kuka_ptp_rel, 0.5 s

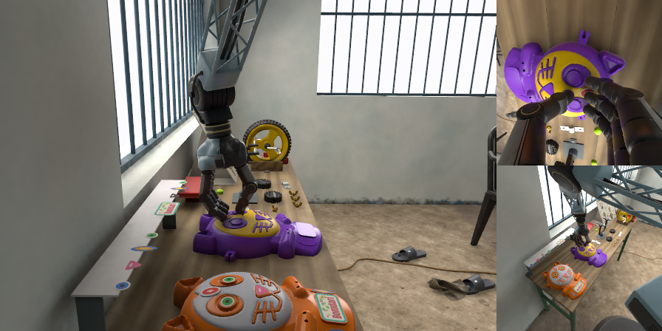R joints -31 78 -42 85 -123 -49 122, 749 24 845, -13 -7 -99, 89 42 -15, 17, tips 0 -21 176, 30 19 178, 0 19 178, -30 19 178. Torso joints 718. Camera 326 752 1168, 44 -86 -25, -89 -46 1

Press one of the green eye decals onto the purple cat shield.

PTP_REL {A1 6.50, A2 -11.59, A3 12.66, A4 14.31, A5 18.65, A6 18.86, A7 -25.95}
GRIP(4.3)
SET_thumb({thumb_x 0.0, thumb_y 7.0, thumb_z -2.0})
SET_index({index_x 0.0, index_y -5.2, index_z -1.4})
SET_middle({middle_x 0.0, middle_y -5.1, middle_z -1.4})
SET_ring({ring_x 0.0, ring_y -5.0, ring_z -1.4})
